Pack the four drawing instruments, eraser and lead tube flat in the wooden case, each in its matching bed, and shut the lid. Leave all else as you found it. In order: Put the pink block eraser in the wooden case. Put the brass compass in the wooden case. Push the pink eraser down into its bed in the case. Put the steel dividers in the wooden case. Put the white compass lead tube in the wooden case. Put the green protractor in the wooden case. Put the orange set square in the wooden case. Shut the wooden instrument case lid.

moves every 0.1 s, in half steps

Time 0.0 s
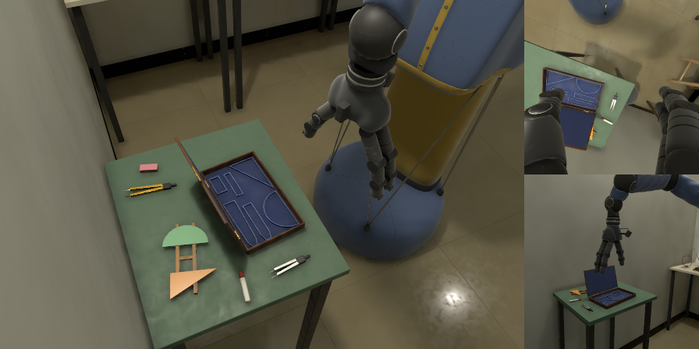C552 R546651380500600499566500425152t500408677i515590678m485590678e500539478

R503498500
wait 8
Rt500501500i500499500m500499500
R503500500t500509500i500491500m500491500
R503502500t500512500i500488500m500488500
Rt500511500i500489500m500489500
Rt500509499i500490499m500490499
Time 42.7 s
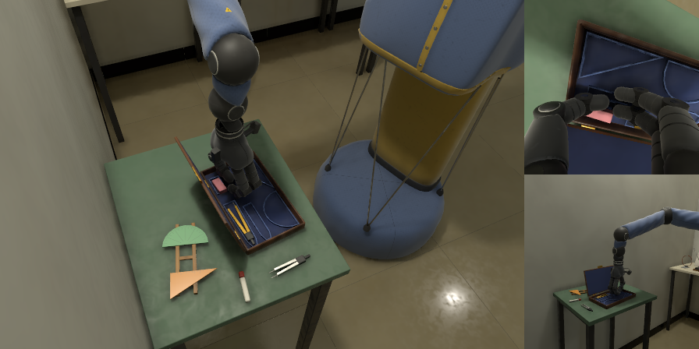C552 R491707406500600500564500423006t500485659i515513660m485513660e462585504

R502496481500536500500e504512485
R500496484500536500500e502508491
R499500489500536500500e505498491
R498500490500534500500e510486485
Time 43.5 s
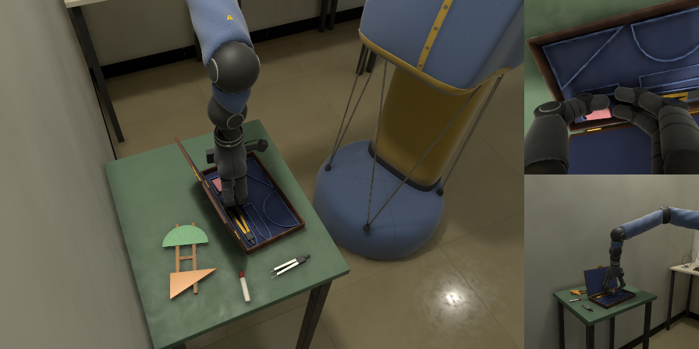C552 R490708401499600499521499402005t500485659i515513660m485513660e464584500

hold
R503498500500500500500
hold
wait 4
R499496504500498500500
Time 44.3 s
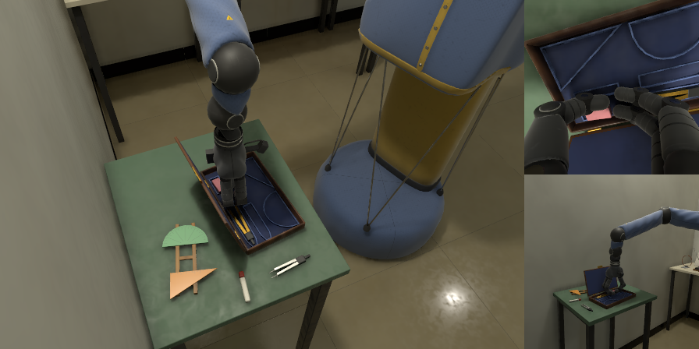C552 R490708401499600499519499402005t500485659i515513660m485513660e464584500

R496496507500496500500
R498498509500494500500
R499498507
R499498507500496500500
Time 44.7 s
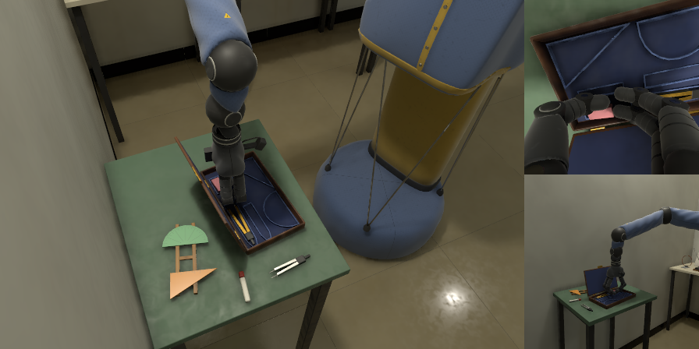C552 R489708403499600499523499403005t500485659i515513660m485513660e463584502

R499498507500496500500
R499496504500496500500
R500496503
hold
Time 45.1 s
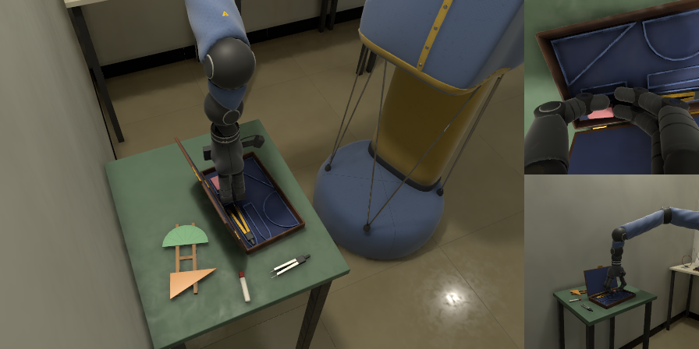C552 R488708404499600499525499403005t500485659i515513660m485513660e462584503

hold
R506492499
R510484498
R511476499
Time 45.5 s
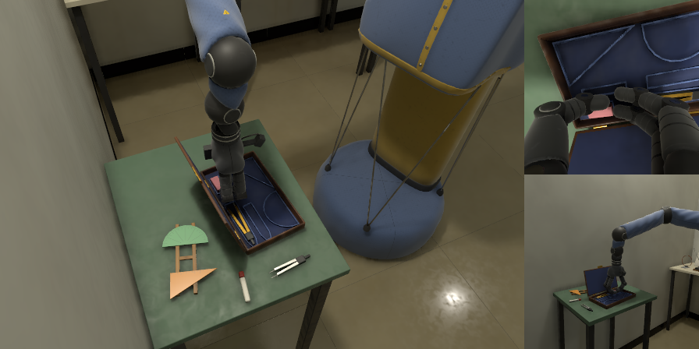C552 R489707404499600499525499403005t500485659i515513660m485513660e463583503

R513472503
R510480503
R506490499
hold
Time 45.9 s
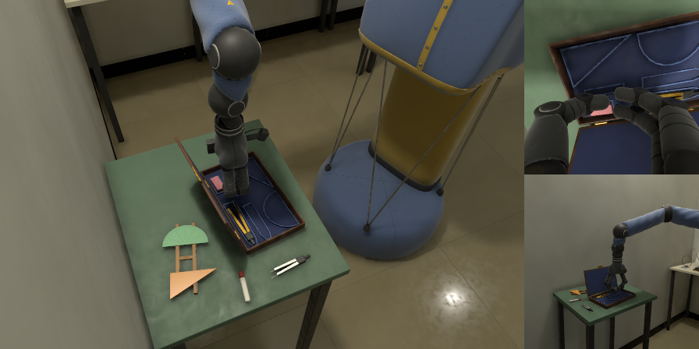C552 R490703404499600499525499403005t500485659i515513660m485513660e463581504

hold
hold
hold
hold
R515484489500486500500t500492500i500508501m500508500
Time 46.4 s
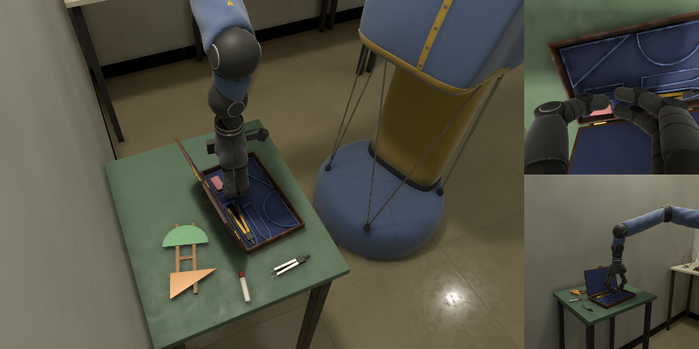C552 R491703404499600499526499404006t500485659i515513660m485513660e463581503

R526472478500470500500t500490500i500510501m500510500e519476474
R535474467502452501500i500509500e526472462
R540484463502436501500e530478454
R540494463500428500500e528482456
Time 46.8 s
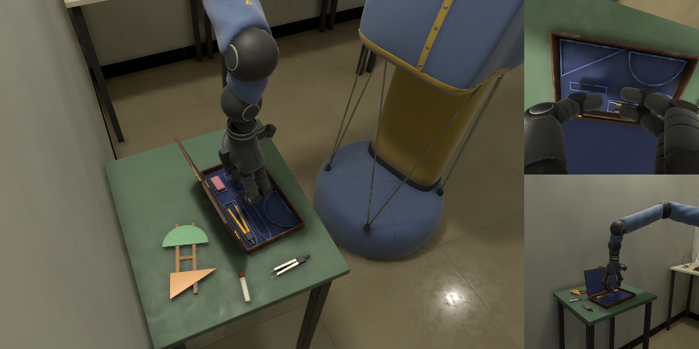C552 R498699397499600499562500421025t500476659i515523660m485523660e468575496

R534496465500426500500e529482459
R532496467500424500500e530482460
R533496470500424500500e529480464
R531496469500424500500e530480463
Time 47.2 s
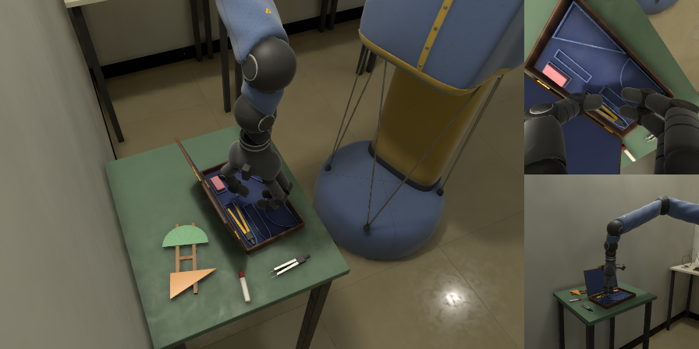C552 R505698390500600499595500467025t500475659i515523660m485523660e475570488

R530496470500424500500e532482461
R527498470500424500500e532482464
R524498471500424500500e535482464
R525498469500422500500e538480464
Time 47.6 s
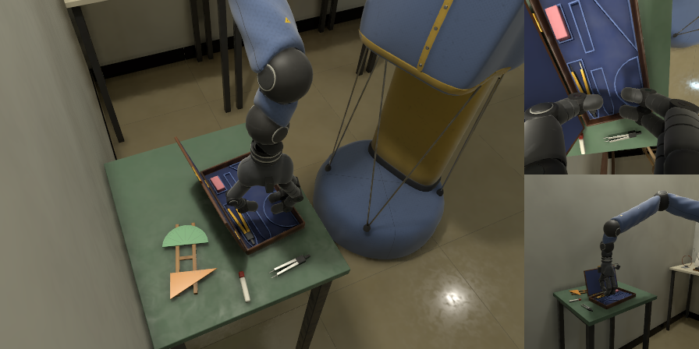C552 R510699383500600500597500525025t500475659i515523660m485523660e482565479

R527498470500422500500e538482464
R524498468500424500500e539480465
R524500468500424500500e540484463
R524500468498424499500e540486463
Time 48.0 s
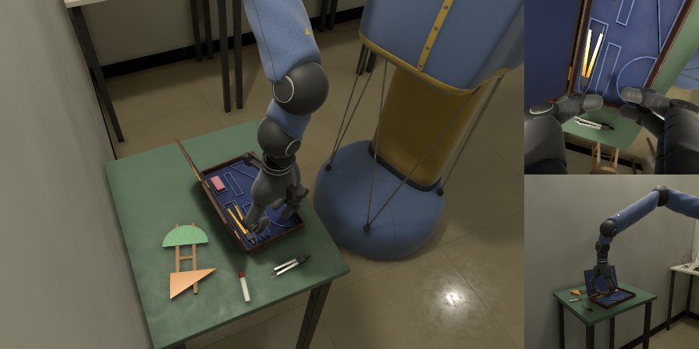C552 R515699376500600501567500574025t500475659i515523660m485523660e492560471

R521500468498424499500e543486463
R519500464500424500500e547486461
R522502464500424500500e536506462
R522502461500424500500e528516466
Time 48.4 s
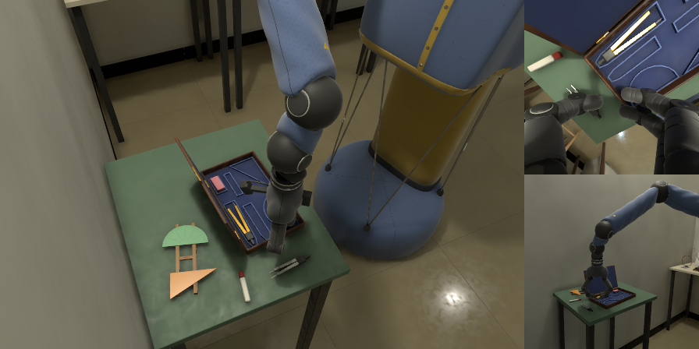C552 R519700368500600501516499599025t500475659i515523660m485523660e501557464

R523504459498424499500e525522466
R524506455498426499500e525528463
R525510453500430500500e520542462
R523520457499446502500e514552465
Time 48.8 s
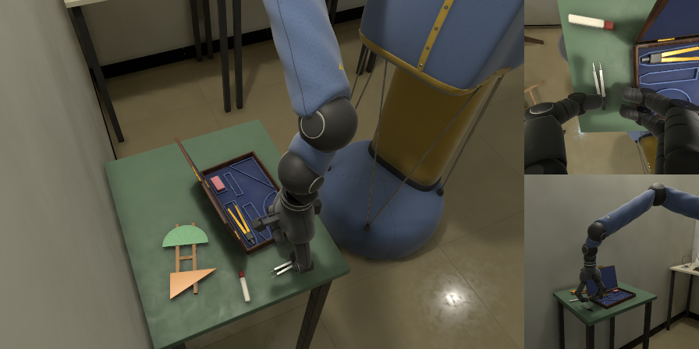C552 R524702359500600501463499593025t500475659i515523660m485523660e506562456

R518528466499464502500e507556469
R511518480500480500500e504536483
hold
hold
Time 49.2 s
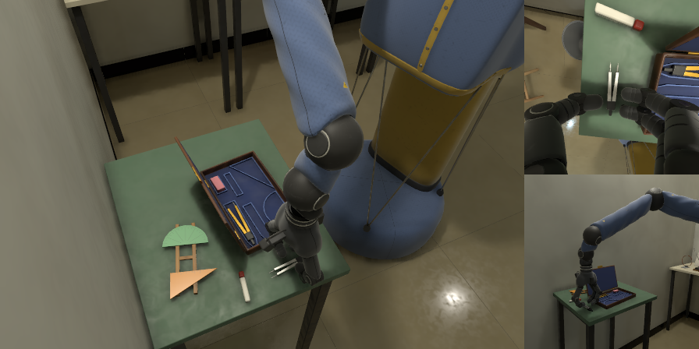C552 R525706355500600501452499588025t500475659i515523660m485523660e508569452

hold
R503498500
hold
hold
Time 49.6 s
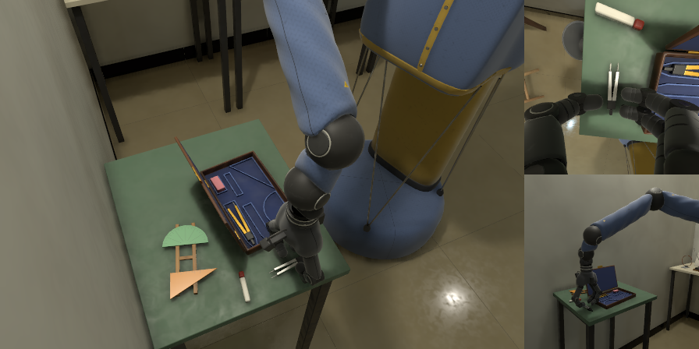C552 R525706355500600501452499588025t500475659i515523660m485523660e508569452

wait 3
R502506504500502500500
R502514504500504500500
R502518504
R503516503
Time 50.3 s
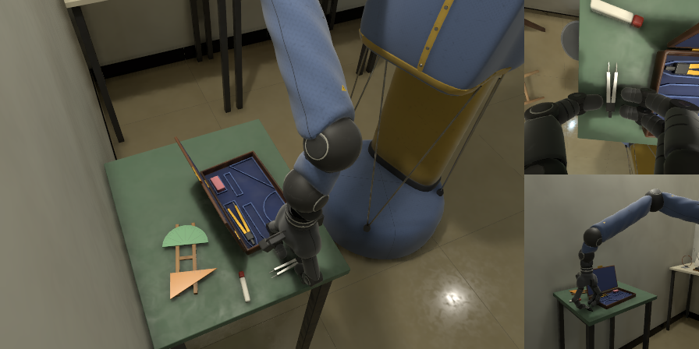C552 R525708356500600501454499589025t500475659i515523660m485523660e507571452

R503514503
R503510500
R503506500
hold
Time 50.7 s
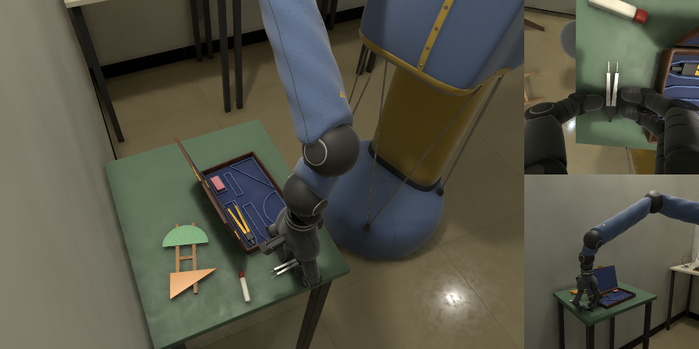C552 R525711356500600501453499589025t500476658i515523660m485523660e507572452

R502500501t500506500i500496500m500496500
Rt500507500i500495500m500495500
Rm500495500
Ri500495500m500495500
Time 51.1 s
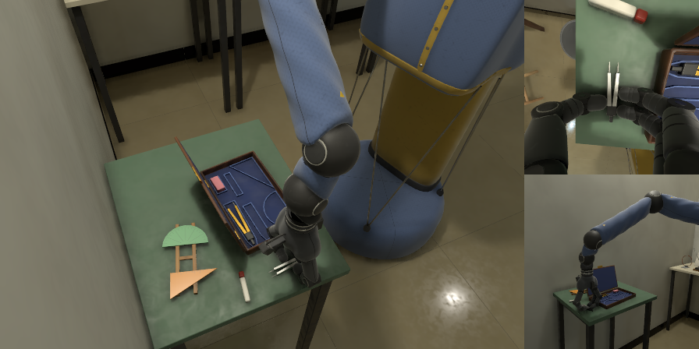C552 R525711356500600501453499589014t500482658i515519660m485519660e507572452

Rt500502500i500495500m500495500
Rt500497500i500495500m500500499
Rt500500499i500499499m500498499
Rt500505496i500496497m500495497
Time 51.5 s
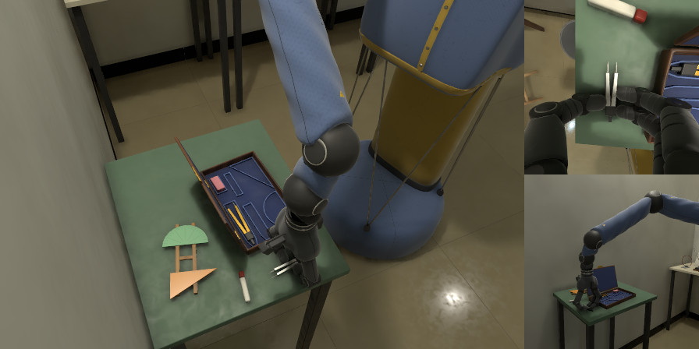C552 R525711356500600501454499589013t500481658i515516660m485517660e507572452

Rt500511494i500493496m500491496
Rt500511494i500492496m500491495
Rt500511495i500491496m500490496
Rt500511495
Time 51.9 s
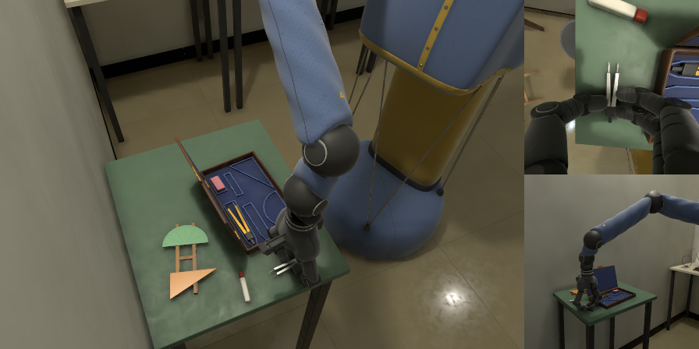C552 R525711356500600501453499589009t500483657i515515659m485515659e507573452

hold
hold
R501478508499512502500t500511494
R498460519496526505500
R493454531495544506500
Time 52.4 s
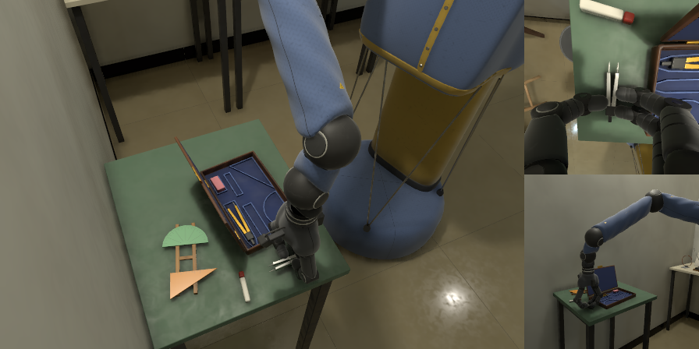C552 R525707357498600500462500593009t500483658i515515659m485515659e504570454

R494464539495560506500
R490472541492570506500
R485480540492570506500
R482486537491570505500e463508532
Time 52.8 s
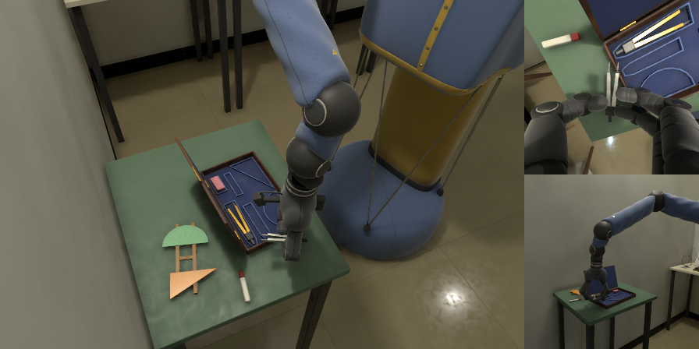C552 R522701366493600496510505599009t500483658i515515659m485515659e495569463

R481490536489572507500
R479492535488572505500
R474496535487570503500
R469502534487568503500
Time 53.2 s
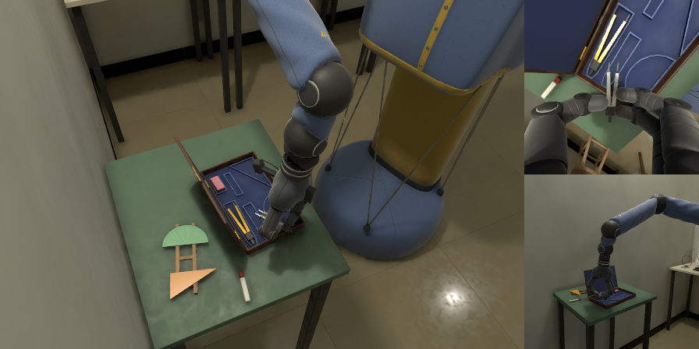C552 R516699373487599491559515579009t500483658i515515659m485515659e486571471

R466506532486566504500e469520529
R467518525487552503500e474522522
R473526517492534501500
R485520509497518500500
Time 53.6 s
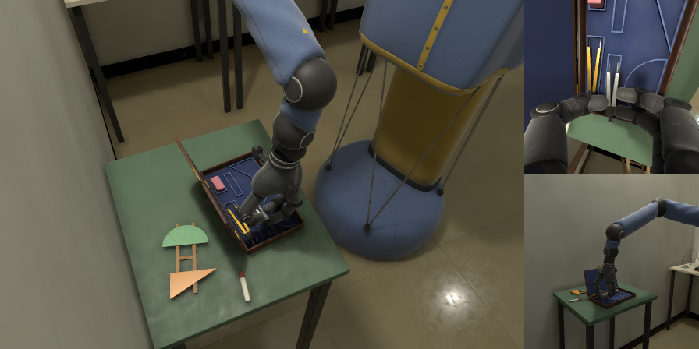C552 R509703379482598489584522550009t500483658i515515659m485515659e480576477

hold
hold
hold
R502498501
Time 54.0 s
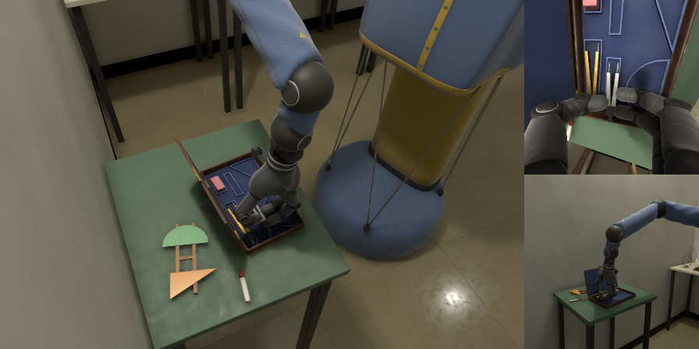C552 R508704379481598489585522547009t500483658i515515659m485515659e480576477

hold
hold
hold
R499502502497498503500
R495508503495496506500
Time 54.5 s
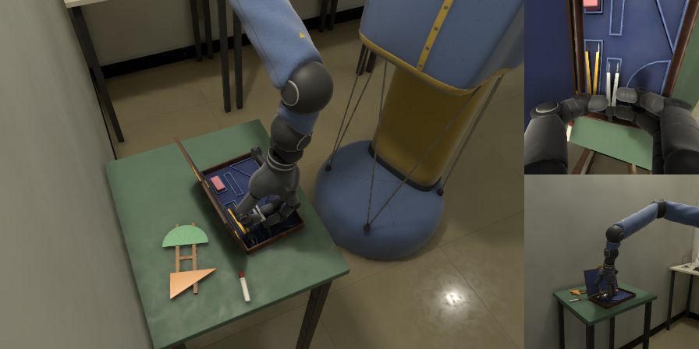C552 R508705379481597488585523548009t500483658i515515659m485515659e480577477

R496510502
R500508500i500492497m500490495
hold
hold
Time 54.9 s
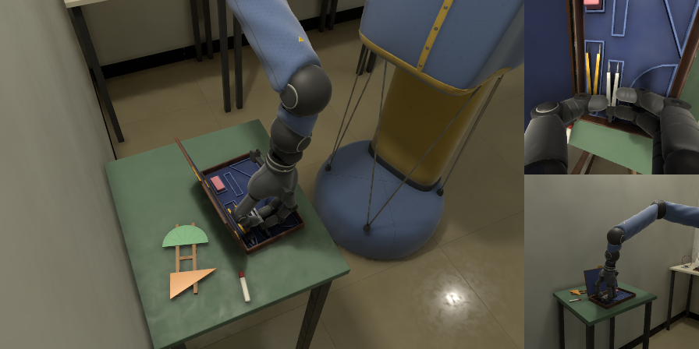C552 R507707379479597487584525548009t500483658i515515659m485515659e479578477

hold
Rt500506497i500496498m500495497
R503498500t500500499i500499500m500499500
Rt500498500i500501500m500501500
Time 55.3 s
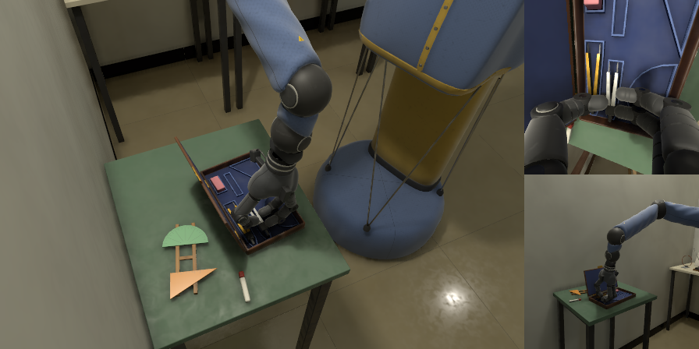C552 R507707379479597487584525548010t500483658i515515660m485515659e479578477

Rt500497500i500503500m500503500
Rt500496500i500505500m500505500
Rt500496500i500505500m500505500
Ri500504500
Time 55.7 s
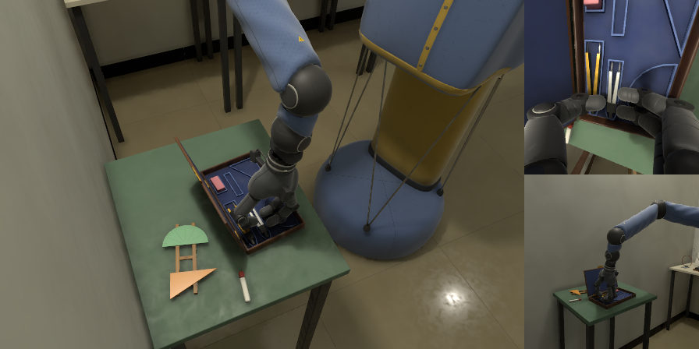C552 R507707379479597487584525548018t500479658i515519660m485519659e479578477

Rt500498500m500502500
Rt500499501
hold
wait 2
R510482513501500498500t500499500i500501500m500502500
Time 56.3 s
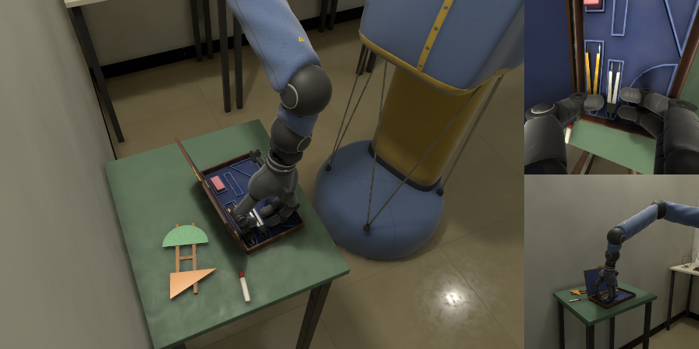C552 R507707379479597487584525548022t500477659i515521660m485521660e479578477

R519466531504500495500
R527466556509502486500
R532476575514502480500
R532482583515502476500e467498553
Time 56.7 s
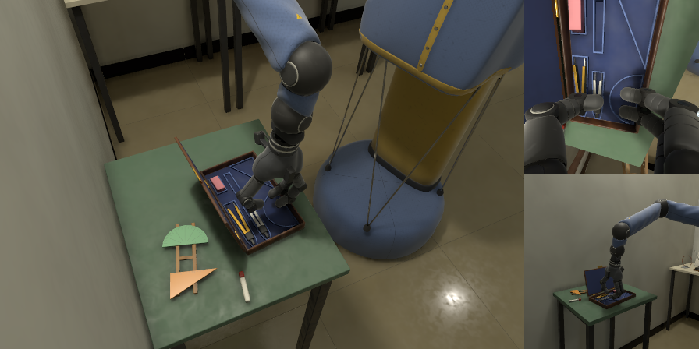C552 R512701391487599492586515549024t500476658i515522660m485523660e475575485

R532488581515502476500e468502551
R526502563511502483500e472518537
R520518542509500489500e480528518
R512516520e491520505
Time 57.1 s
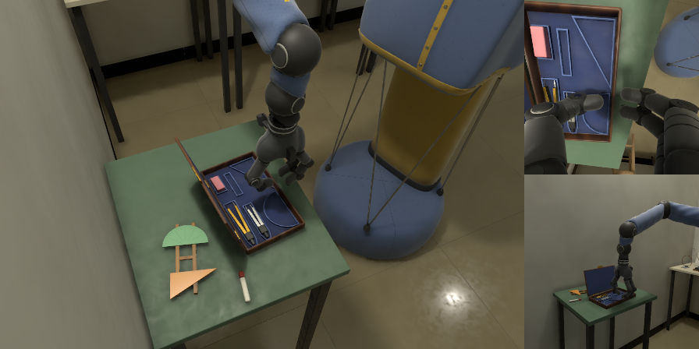C552 R518702405500600499587501549024t500476658i515522660m485523660e469577493

R505506507e496510502
Re499502502
hold
hold
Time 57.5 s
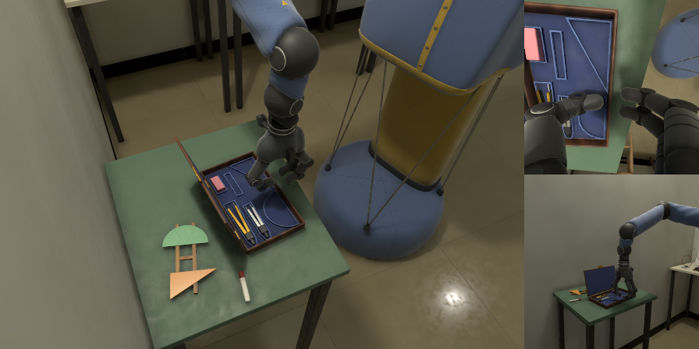C552 R518703406501600500587499549024t500476658i515522660m485523660e469577494

hold
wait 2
R504512501
R504524501
R504524501
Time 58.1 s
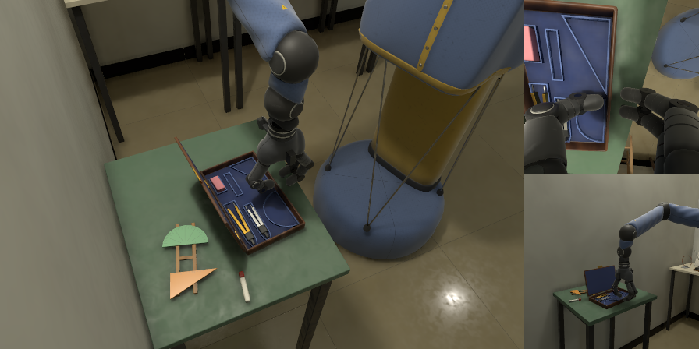C552 R518706406501600501587499549024t500476658i515522660m485523660e469579493

R507512501
R518504507
R527498514
R529498516
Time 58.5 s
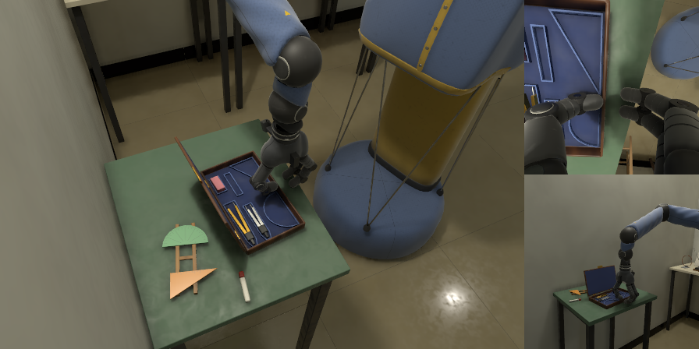C552 R521708407500600500587499549025t500475659i515522660m485523660e469580492

R530498514
R530498514
R527498514t500502499
R516498508
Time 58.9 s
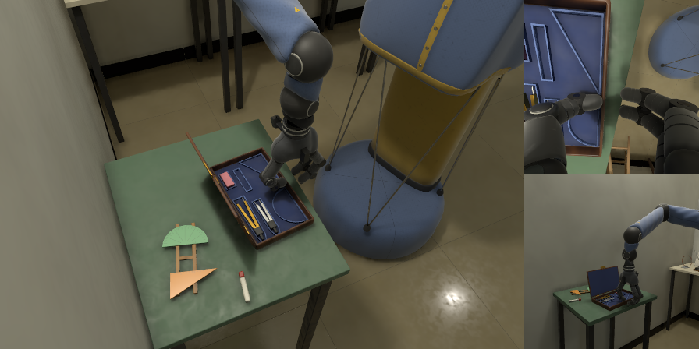C552 R526708410500600500587500549025t500475659i515522660m485523660e469581492

Rt500503499
R497494497
R494486495
R492474494
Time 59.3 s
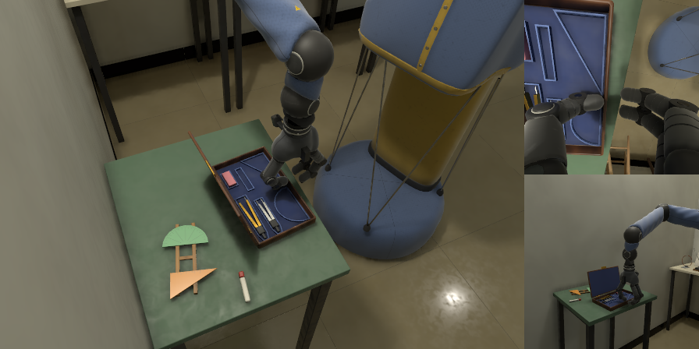C552 R526707410501600500587499549023t500477658i515522660m485523660e469580492

R494466495t500499500e501478508
R498474499e501484506
Re500494503
hold
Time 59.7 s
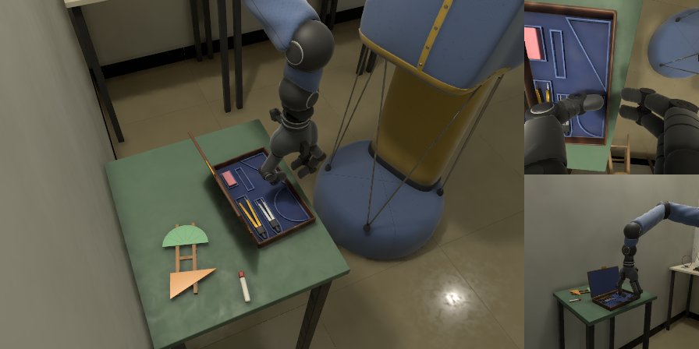C552 R525702410501600500587499549024t500476658i515522660m485523660e469577493

hold
hold
hold
hold
R505492475500506500500t500491500i500509500m500508500
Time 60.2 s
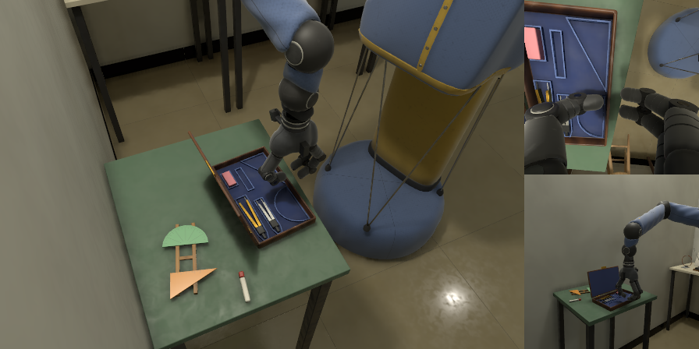C552 R525702409501600500588499548024t500476658i515522660m485523660e469577493

R509488448500514500500t500486505i500517508m500517508
R514488423501528498500t500482513i500523518m500522518
R518488412501544498500t500485516
R515486409503554497500e542502436
